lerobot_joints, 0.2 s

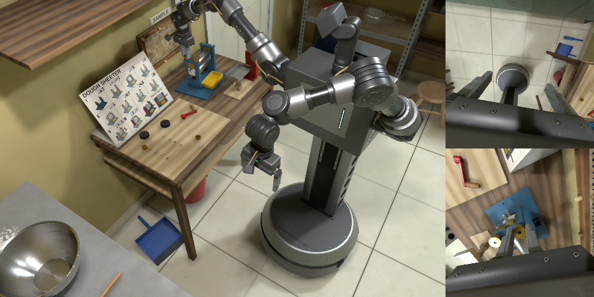R joints 5 129 -91 77 -6 52 -95, 50 -837 213, 0 0 -100, -1 -100 0, 24. L joints 142 -9 -136 83 -38 57 -172, 528 7 329, 0 0 -100, 0 -100 0, 110. Torso joints 689. Base. Camera 1096 407 1213, -49 -48 -73, -66 75 -5
{"right_j1.pos": 4.6, "right_j2.pos": 128.9, "right_j3.pos": -91.4, "right_j4.pos": 76.8, "right_j5.pos": -6.0, "right_j6.pos": 52.1, "right_j7.pos": -94.8, "right_grip.pos": 22, "left_j1.pos": 142.2, "left_j2.pos": -8.8, "left_j3.pos": -135.9, "left_j4.pos": 83.5, "left_j5.pos": -38.1, "left_j6.pos": 56.7, "left_j7.pos": -172.3, "left_grip.pos": 100, "t1.pos": 689.3, "forward.pos": 0.0, "left.pos": 0.0, "turn_left.pos": 0.0}

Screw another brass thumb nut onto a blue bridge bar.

{"right_j1.pos": 4.7, "right_j2.pos": 128.6, "right_j3.pos": -91.4, "right_j4.pos": 76.8, "right_j5.pos": -5.9, "right_j6.pos": 51.7, "right_j7.pos": -94.8, "right_grip.pos": 0, "left_j1.pos": 142.2, "left_j2.pos": -8.9, "left_j3.pos": -135.9, "left_j4.pos": 83.4, "left_j5.pos": -38.1, "left_j6.pos": 56.7, "left_j7.pos": -172.3, "left_grip.pos": 100, "t1.pos": 689.2, "forward.pos": -0.2, "left.pos": 0.1, "turn_left.pos": 0.0}
